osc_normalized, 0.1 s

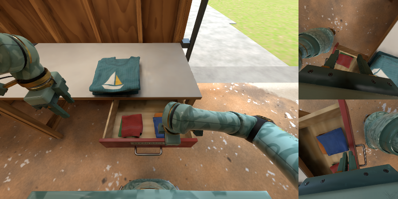R 340 -79 833, 13 0 -99, -99 1 -13, 5. L 392 303 971, 0 0 -100, 98 18 0, 56. Base. Head 0 52. Camera 171 0 1296, 62 0 -78, 0 -100 0

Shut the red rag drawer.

[-0.083, -0.010, -0.031, 0.000, -0.053, -0.001, 0.86, 0.000, 0.000, 0.000, 0.000, 0.000, 0.000, -0.03, 0.000, 0.000, 0.000, 0.000, 0.000]
